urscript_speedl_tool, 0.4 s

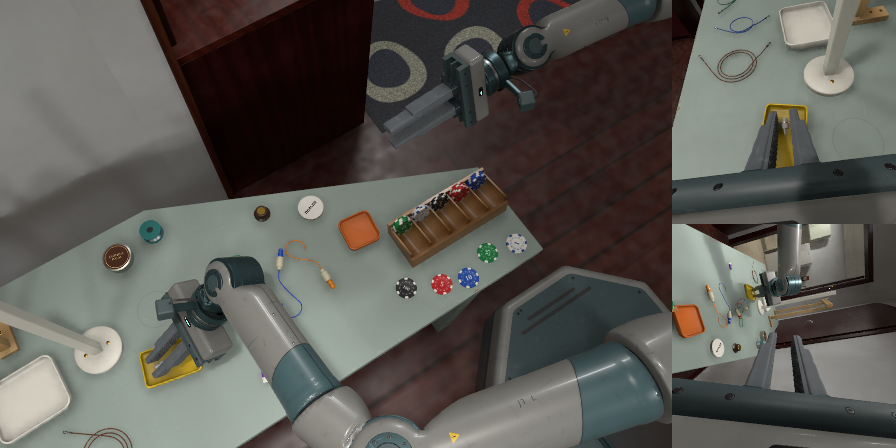R 95 794 468, -84 12 -53, -28 -93 24, 22. L -307 984 126, -60 71 -37, -53 -1 85, 17. Camera 1007, 0 93 36, 100 0 0

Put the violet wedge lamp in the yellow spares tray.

speedl(in_tool([0.000, 0.000, 0.000, 0.00, 0.00, 0.00]), a=5) # right
rq_move(212) # right
speedl(in_tool([0.014, 0.002, -0.018, -0.01, 0.00, 0.02]), a=5) # left
rq_move(222) # left
